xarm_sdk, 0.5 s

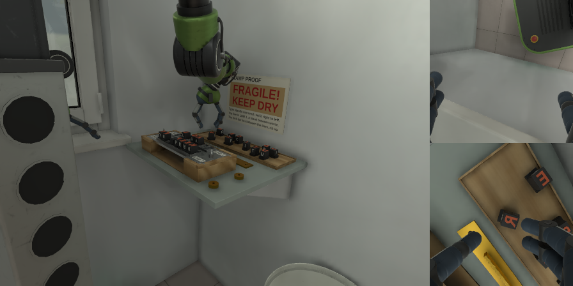R 552 -72 77, 14 2 -99, 59 -80 7, 45, tips 0 -32 145, 12 31 147, -12 31 147. L 154 193 52, 32 -11 -94, -88 32 -34, 126, tips 0 75 145, 12 -74 147, -12 -74 147. Base. Camera -312 -472 309, 87 37 -31, 41 -91 4
right.set_servo_cartesian([551.7, -72.3, 76.7, 175.9, -7.2, 37.0])
right.set_gripper_position(304)
right.move_thumb(0.0, -31.5, 145.1)
right.move_index(11.5, 30.6, 146.7)
right.move_middle(-11.5, 30.7, 146.6)
left.set_servo_cartesian([153.9, 193.1, 51.8, -160.0, 0.2, -110.1])
left.set_gripper_position(850)
left.move_thumb(0.0, 75.2, 145.4)
left.move_index(11.5, -74.1, 146.5)
left.move_middle(-11.5, -74.1, 146.5)
base.move(0.0, 0.0, 0.0)

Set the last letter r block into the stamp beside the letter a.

right.set_servo_cartesian([567.8, -79.8, 76.2, 177.8, 0.0, 15.4])
right.set_gripper_position(302)
right.move_thumb(0.0, -31.6, 145.1)
right.move_index(11.5, 30.7, 146.6)
right.move_middle(-11.5, 30.2, 146.5)
left.set_servo_cartesian([154.2, 193.1, 51.8, -160.0, 0.3, -110.1])
base.move(0.0, 0.1, 0.0)
